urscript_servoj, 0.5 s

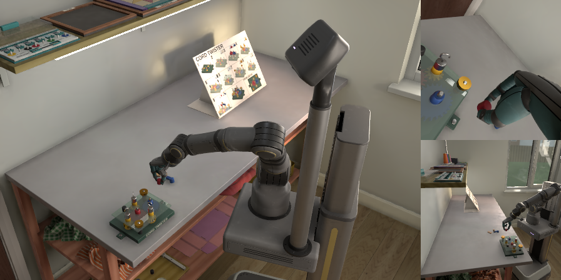R joints -102 35 -95 129 30 25 16, 445 58 101, 0 0 -100, 91 -42 0, 6, tips 13 25 104, 13 51 106, 6 37 58. Torso joints 458. Base. Camera -91 1171 1110, 25 -79 -57, -95 -30 0
servoj([-1.7722, 0.6169, -1.6579, 2.2552, 0.5287, 0.4372, 0.2756])
rq_move(236)
set_thumb([0.013, 0.025, 0.104])
set_index([0.013, 0.051, 0.106])
set_middle([0.006, 0.037, 0.058])
set_torso([0.458])
set_base([0.000, 0.000, 0.0000])

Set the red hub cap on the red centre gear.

servoj([-1.6529, 0.6549, -1.3657, 2.0042, 0.5517, 0.4779, 0.2754])
rq_move(255)
set_thumb([0.015, 0.029, 0.103])
set_index([0.013, 0.047, 0.105])
set_middle([0.006, 0.037, 0.057])
